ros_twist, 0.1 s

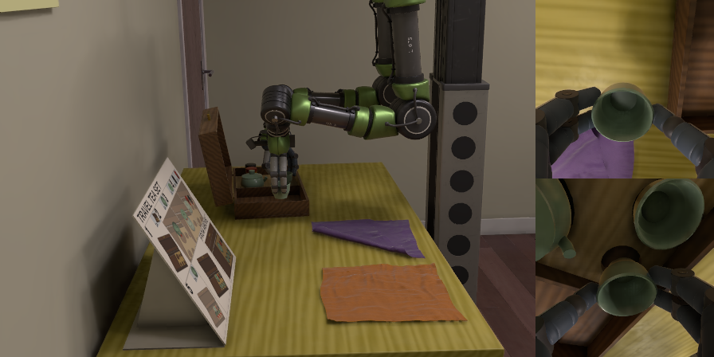R 378 -93 63, -25 13 -96, -71 -70 9, 42, tips 0 -29 145, 12 29 146, -12 31 146. L 366 203 119, 0 0 -100, 2 -100 0, 41, tips 0 29 145, 12 -29 147, -12 -30 146. Base. Camera 236 1889 619, 9 -96 -27, -100 -9 -3

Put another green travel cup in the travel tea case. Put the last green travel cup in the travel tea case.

right_twist: {linear: {x: -0.002, y: 0.004, z: -0.040}, angular: {x: 0.00, y: 0.00, z: 0.00}}
right_gripper: {position: 0.027}
right_thumb: {thumb_x: 0.000, thumb_y: 0.000, thumb_z: 0.000}
right_index: {index_x: 0.000, index_y: 0.000, index_z: 0.000}
right_middle: {middle_x: 0.000, middle_y: 0.000, middle_z: 0.000}
left_twist: {linear: {x: 0.000, y: 0.000, z: 0.000}, angular: {x: 0.00, y: 0.00, z: 0.00}}
left_gripper: {position: 0.026}
left_thumb: {thumb_x: 0.000, thumb_y: 0.000, thumb_z: 0.000}
left_index: {index_x: 0.000, index_y: 0.000, index_z: 0.000}
left_middle: {middle_x: 0.000, middle_y: 0.000, middle_z: 0.000}
cmd_vel: {linear: {x: 0.000, y: 0.000}, angular: {z: 0.00}}
